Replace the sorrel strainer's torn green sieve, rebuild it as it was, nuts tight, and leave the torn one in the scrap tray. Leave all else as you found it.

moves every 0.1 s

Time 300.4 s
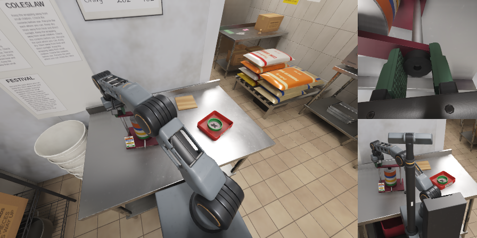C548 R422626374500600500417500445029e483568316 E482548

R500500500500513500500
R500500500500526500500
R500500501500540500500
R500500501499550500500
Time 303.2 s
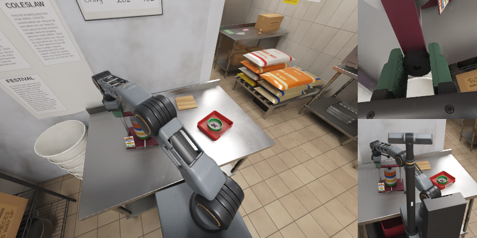C548 R421626374500600500498500400029e482568316 E482548

R501501500500545501500
R501501500500535501500
R501501500500519500500
hold
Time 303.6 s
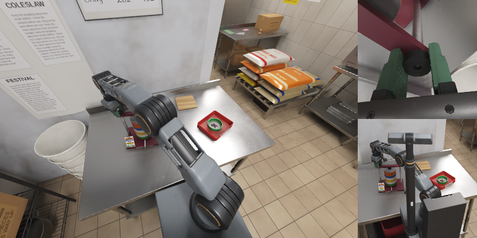C548 R422626374500600500450500414029e483568316 E482548

hold
hold
R501501500500499500510
hold
hold
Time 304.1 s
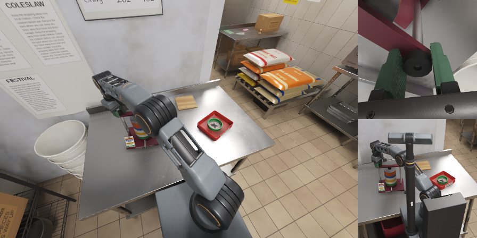C548 R422626374500600500449500414036e483568316 E482548

R500500500500500500500
hold
hold
R500500500500493500500
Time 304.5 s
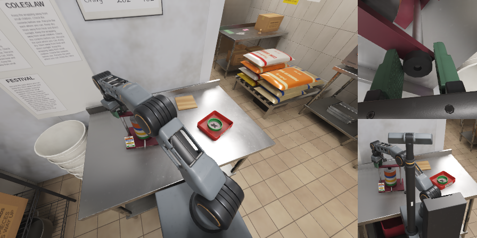C548 R422626374500600500450500413039e483568316 E482548

R500500500500481500500
R500500500500468500500
R500500500500456500500
R500500500500450500500
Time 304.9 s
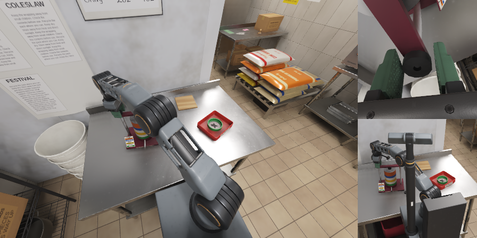C548 R422626374500600500500500400039e482568316 E482548

R500499500500447500500
R500499500500446500500
R500500500500446501500
R501500500500447501500
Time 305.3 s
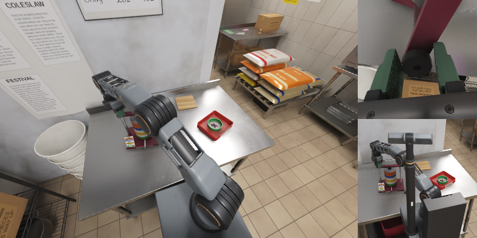C548 R422626374500600500571500430039e483568316 E482548

R501500501501447500500
R500500500501446500500
R499500500500447500500
R500500500500446500500
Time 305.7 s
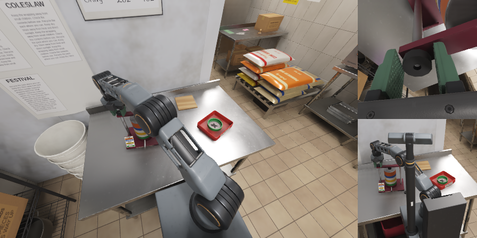C548 R422626374500600500600500502039e483568316 E482548

R501500500500446500500
R500500500500446500500
R500500500501447500500
R500500500501447500500
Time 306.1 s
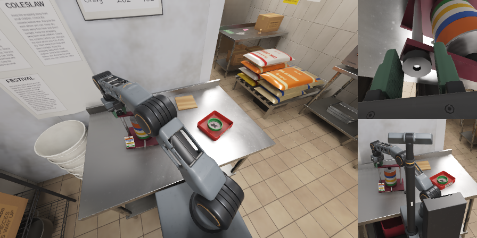C548 R422626374500600500569500573039e483568316 E482548

R500499500500446500500
R500500500500446500500
R500500500500447500500
R500499500500446500500
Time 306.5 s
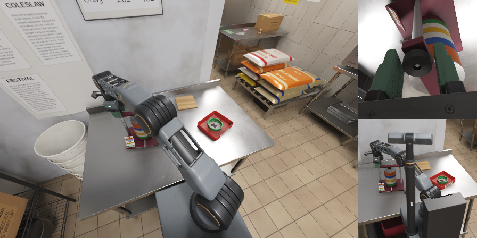C548 R422626374500600500496500600039e483568316 E482548

R500500500501446500500
R501501500501447500500
R501500500500447500500
R500499500500446500500
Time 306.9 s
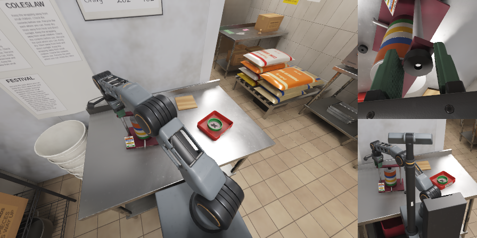C548 R422626374500600500426500567039e483568316 E482548

R500500500500447500500
R500500500500447500500
R500500500500447500500
R500500500500452500500
